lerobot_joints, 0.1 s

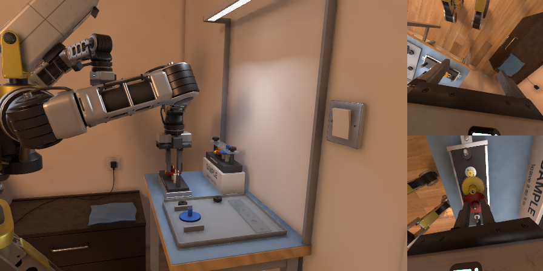R joints 107 15 -114 86 -71 73 -11, 469 -40 869, 0 0 -100, 97 -25 0, 24. L joints 129 44 -90 121 -52 98 -100, 292 137 1064, 0 0 -100, 0 100 0, 110. Torso joints 323. Base. Camera -40 -886 1168, 59 79 -18, 80 -59 3
{"right_j1.pos": 107.3, "right_j2.pos": 15.1, "right_j3.pos": -113.8, "right_j4.pos": 85.8, "right_j5.pos": -71.3, "right_j6.pos": 73.0, "right_j7.pos": -10.9, "right_grip.pos": 22, "left_j1.pos": 129.3, "left_j2.pos": 43.8, "left_j3.pos": -90.3, "left_j4.pos": 121.1, "left_j5.pos": -51.6, "left_j6.pos": 97.8, "left_j7.pos": -99.9, "left_grip.pos": 100, "t1.pos": 322.8, "forward.pos": 0.0, "left.pos": 0.0, "turn_left.pos": 0.0}

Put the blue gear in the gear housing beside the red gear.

{"right_j1.pos": 109.1, "right_j2.pos": 16.7, "right_j3.pos": -113.0, "right_j4.pos": 87.2, "right_j5.pos": -70.4, "right_j6.pos": 74.5, "right_j7.pos": -11.2, "right_grip.pos": 22, "left_j1.pos": 129.3, "left_j2.pos": 43.7, "left_j3.pos": -90.3, "left_j4.pos": 121.1, "left_j5.pos": -51.6, "left_j6.pos": 97.8, "left_j7.pos": -99.9, "left_grip.pos": 100, "t1.pos": 322.8, "forward.pos": -0.1, "left.pos": 0.0, "turn_left.pos": 0.0}
